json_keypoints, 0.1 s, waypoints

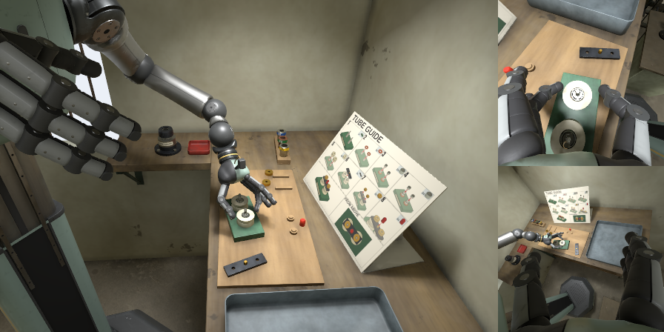R 438 -48 572, 35 71 -61, 82 -55 -17, 126, tips 0 -75 145, 23 74 147, 0 74 147, -23 74 147. L 373 365 85, 61 -44 -66, -60 -80 -2, 55, tips 0 37 145, 23 -84 142, 0 -36 146, -23 -85 142. Base. Camera 707 -227 695, -40 73 -56, 87 49 3
{"right": {"points": [395.7, -133.3, 644.8, 378.1, -7.5, 584.7, 497.7, -87.7, 559.6], "thumb": [0.0, -75.3, 145.1], "index": [23.0, 73.6, 146.7], "middle": [0.0, 73.6, 146.7], "ring": [-23.0, 73.6, 146.7]}, "left": {"points": [300.2, 417.3, 164.2, 350.6, 334.5, 84.1, 395.7, 394.7, 85.5], "thumb": [0.0, 37.3, 144.5], "index": [23.0, -84.2, 142.2], "middle": [0.0, -35.7, 146.2], "ring": [-23.0, -84.5, 142.3]}, "base": [0.0, 0.0, 0.000]}

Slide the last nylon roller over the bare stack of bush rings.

{"right": {"points": [397.3, -132.8, 644.6, 379.7, -7.1, 584.4, 499.3, -87.3, 559.4]}, "left": {"points": [324.4, 427.2, 180.6, 344.1, 334.8, 95.7, 410.5, 385.0, 97.3], "thumb": [0.0, 40.3, 144.5], "index": [23.0, -97.2, 133.2], "middle": [0.0, -38.7, 146.2], "ring": [-23.0, -96.5, 134.3]}, "base": [-0.3, 0.1, 0.000]}
